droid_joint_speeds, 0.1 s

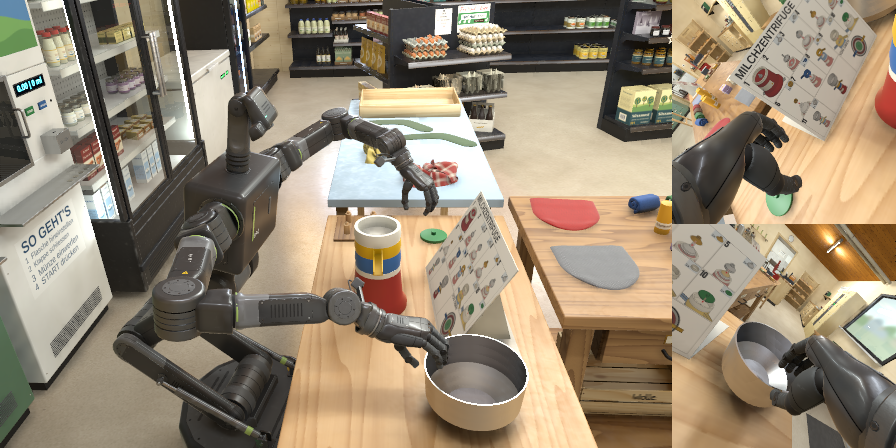R joints 118 74 -114 101 -116 28 -145, 612 -376 152, 37 6 -93, 91 16 37, 35, tips 15 22 124, 21 72 125, 4 72 125, -13 73 121, -27 75 109. L joints 122 67 -104 114 82 -59 31, 516 262 176, 0 -1 -100, -94 34 -1, 52, tips 15 -8 124, 21 -76 125, 4 -74 125, -12 -74 122, -27 -85 110. Torso joints 174. Base. Camera 678 -1235 922, -24 85 -47, 97 25 -4

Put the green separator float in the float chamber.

[0.00, 0.00, 0.00, 0.00, 0.00, 0.00, 0.00, 0.63, 0.000, 0.000, 0.000, 0.000, 0.000, 0.000, 0.000, 0.000, 0.000, 0.000, 0.000, 0.000, 0.000, 0.000, 0.000, -0.31, 0.24, -0.03, -0.42, 0.13, 0.32, -0.71, 0.61, 0.000, -0.027, 0.000, 0.000, -0.022, 0.001, 0.000, 0.037, 0.000, 0.000, 0.036, 0.000, 0.001, 0.035, 0.003, 0.000, 0.000, 0.000, 0.00]
